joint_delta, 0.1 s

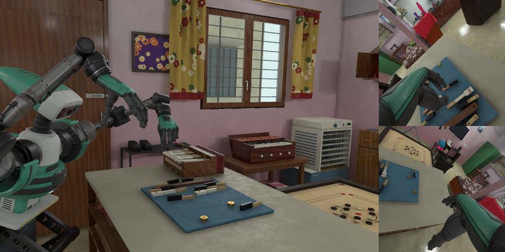R joints 142 56 -75 98 -88 105 -138, 482 -240 358, 0 0 -100, 100 0 0, 96, tips 15 -12 123, 21 106 124, 4 106 125, -13 107 122, -28 104 102. L joints 134 55 -96 96 122 -71 -22, 535 155 207, 0 0 -100, -44 90 0, 19, tips 15 -30 124, 24 -64 125, 6 -64 125, -10 -40 66, -21 -39 60. Torso joints 146. Base. Camera 735 -1071 466, -8 99 -13, 100 8 2

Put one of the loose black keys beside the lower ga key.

R501504501503501500500500 L502499500503499500504499t500500500i500500500l500500500 B504499520
